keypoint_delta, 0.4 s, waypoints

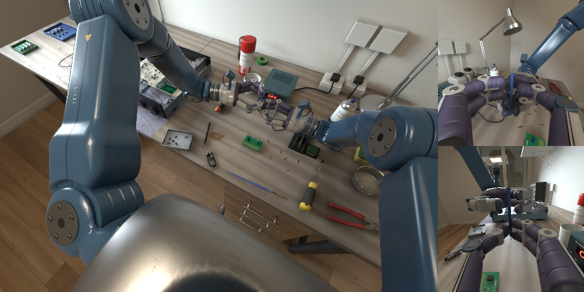R 147 468 433, -87 0 49, 49 0 87, 0, tips 0 -9 145, 12 8 147, -12 8 147. L 144 425 437, 98 0 -18, -18 0 -98, 17, tips 0 18 130, 12 -16 131, -12 -16 131. Camera 607, -1 86 52, 100 1 0

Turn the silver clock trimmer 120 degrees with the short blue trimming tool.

R500500500500500500500500500t500508496i500493497m500494497 L513499533467500436484501421t500500500i500500500m500500500
